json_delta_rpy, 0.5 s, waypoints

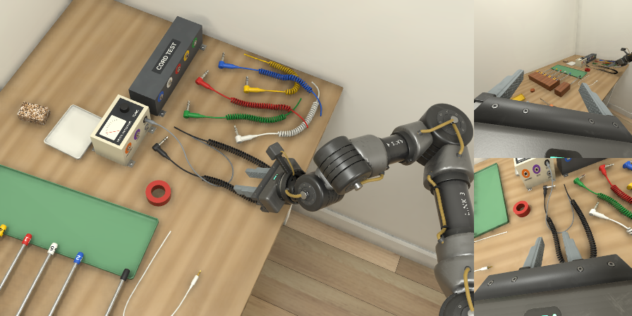R 524 -471 861, 73 -16 -66, -22 -98 0, 37. L 504 321 1104, 69 -72 -7, -70 -64 -30, 110. Base. Camera 386 97 2025, 13 -46 -88, -94 -33 3

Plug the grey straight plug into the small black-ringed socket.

{"right": {"position": {"x": 6.7, "y": -1.5, "z": -65.0}, "rotation": {"roll": -0.1, "pitch": 0.6, "yaw": -0.7}}, "left": {"position": {"x": 0.0, "y": -0.3, "z": 0.0}}, "base": {"forward": 0.1, "left": 0.0, "turn_left": 0.0}}
